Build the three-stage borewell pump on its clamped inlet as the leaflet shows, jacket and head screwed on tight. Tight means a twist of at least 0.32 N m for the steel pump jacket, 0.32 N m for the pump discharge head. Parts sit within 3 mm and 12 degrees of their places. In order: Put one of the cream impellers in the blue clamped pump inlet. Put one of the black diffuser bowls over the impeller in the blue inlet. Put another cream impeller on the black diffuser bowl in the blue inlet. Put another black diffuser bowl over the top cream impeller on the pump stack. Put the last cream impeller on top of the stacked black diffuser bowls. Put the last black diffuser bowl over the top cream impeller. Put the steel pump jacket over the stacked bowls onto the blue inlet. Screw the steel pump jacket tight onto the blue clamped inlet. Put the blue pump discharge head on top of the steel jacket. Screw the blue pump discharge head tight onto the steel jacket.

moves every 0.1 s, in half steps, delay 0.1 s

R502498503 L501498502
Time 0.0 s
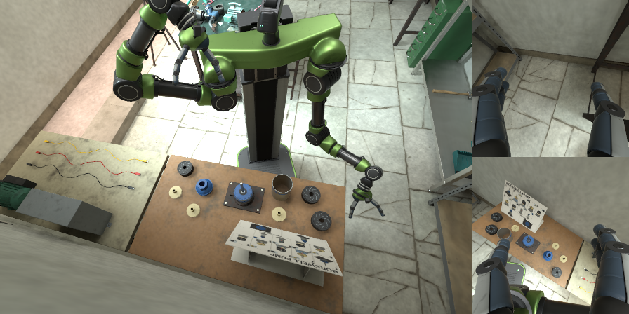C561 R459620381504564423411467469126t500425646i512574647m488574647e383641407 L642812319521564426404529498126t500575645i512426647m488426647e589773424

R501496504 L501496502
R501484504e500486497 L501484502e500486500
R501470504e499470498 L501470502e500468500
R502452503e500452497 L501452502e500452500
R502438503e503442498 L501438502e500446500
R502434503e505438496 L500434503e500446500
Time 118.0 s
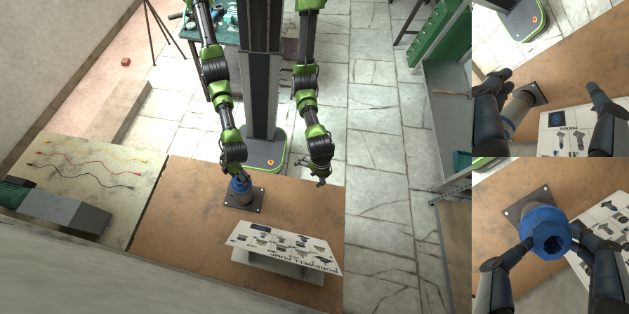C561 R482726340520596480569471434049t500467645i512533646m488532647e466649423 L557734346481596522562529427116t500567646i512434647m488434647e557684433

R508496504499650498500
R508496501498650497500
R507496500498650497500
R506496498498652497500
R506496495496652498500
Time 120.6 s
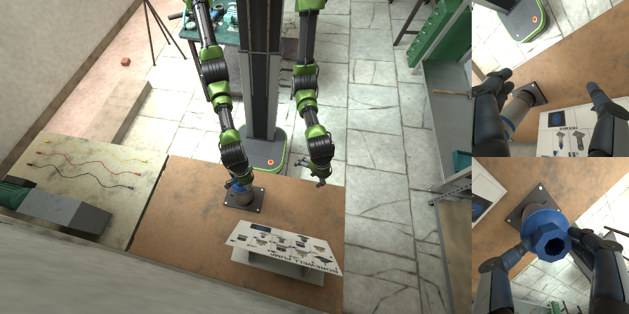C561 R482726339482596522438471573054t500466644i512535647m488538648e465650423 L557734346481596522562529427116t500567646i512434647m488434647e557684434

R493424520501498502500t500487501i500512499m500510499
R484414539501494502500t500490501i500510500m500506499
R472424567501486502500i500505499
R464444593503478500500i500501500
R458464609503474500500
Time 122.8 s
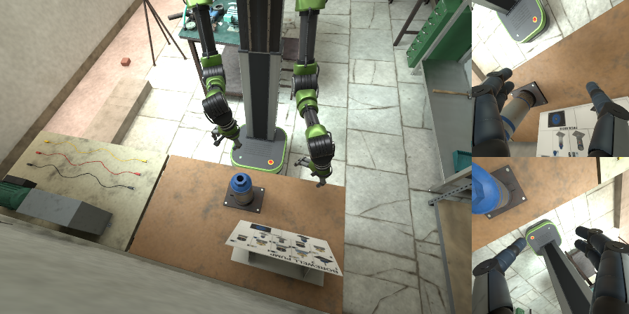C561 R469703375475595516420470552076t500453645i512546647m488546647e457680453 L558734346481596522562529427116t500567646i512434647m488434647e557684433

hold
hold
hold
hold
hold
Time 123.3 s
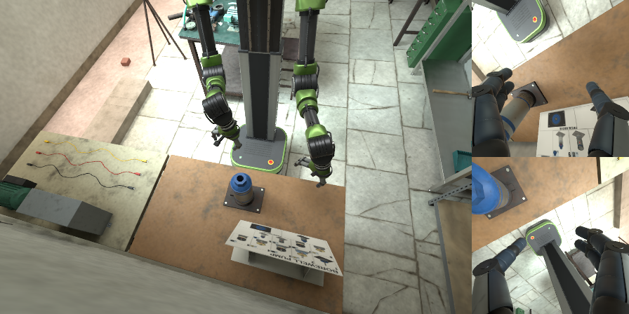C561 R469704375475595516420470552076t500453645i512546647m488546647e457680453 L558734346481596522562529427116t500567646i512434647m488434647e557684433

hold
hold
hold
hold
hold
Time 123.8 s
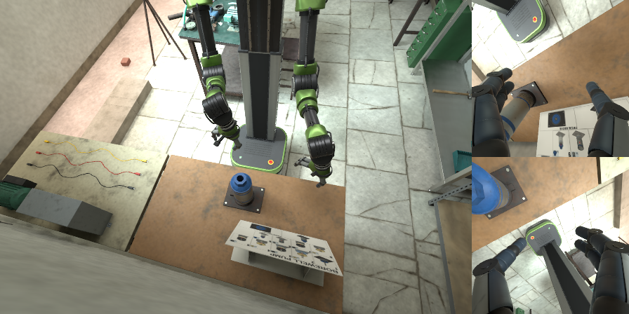C561 R469704375475595516420470552076t500453645i512546647m488546647e457680453 L558734346481596522562529427116t500567646i512434647m488434647e557684433

done
